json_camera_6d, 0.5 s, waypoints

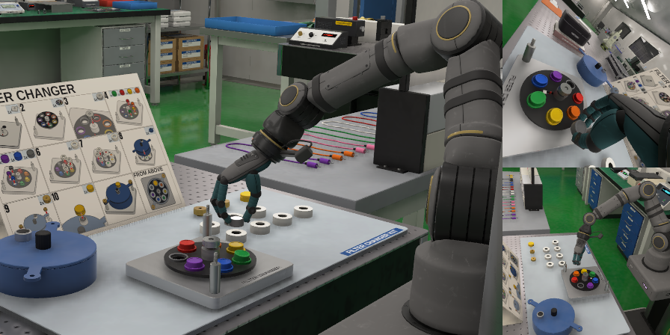R -24 82 1417, -3 96 26, -99 1 -16, 19, tips 13 24 104, 20 55 105, 6 55 105. Base. Camera 537, 4 -97 -26
{"arm": {"position": [-0.024, 0.082, 1.417], "rotation": [0.156, 0.265, -0.952, -0.987, 0.010, -0.160], "gripper": 0.019, "thumb": [0.013, 0.024, 0.104], "index": [0.020, 0.055, 0.105], "middle": [0.006, 0.055, 0.105]}, "base": [0.000, 0.000, 0.000]}

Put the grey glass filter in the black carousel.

{"arm": {"position": [-0.105, 0.083, 1.339], "rotation": [0.176, 0.266, -0.948, -0.984, 0.008, -0.180], "gripper": 0.004, "thumb": [0.014, 0.034, 0.102], "index": [0.019, 0.050, 0.103], "middle": [0.005, 0.050, 0.104]}, "base": [0.000, 0.000, 0.000]}
